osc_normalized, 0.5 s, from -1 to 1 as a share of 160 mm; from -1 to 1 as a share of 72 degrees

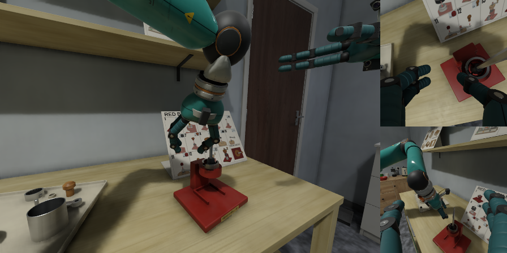R 488 -193 385, 11 99 -7, 99 -10 6, 126, tips 0 -75 146, 12 74 147, -12 74 147. L 519 39 179, 44 28 -85, 19 -96 -21, 42, tips 0 30 145, 12 -29 146, -12 -29 147. Base. Camera 200 9 275, 99 9 -14, 9 -100 0

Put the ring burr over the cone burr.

[0.000, 0.000, 0.000, 0.000, 0.000, 0.000, -1.00, 0.000, 0.000, 0.000, 0.000, 0.000, 0.000, 0.000, 0.000, 0.000, 0.008, 0.801, -0.154, -0.004, -0.020, 0.108, 0.32, 0.000, 0.000, 0.000, 0.000, 0.000, 0.000, 0.000, 0.000, 0.000, 0.000, 0.000, 0.000]
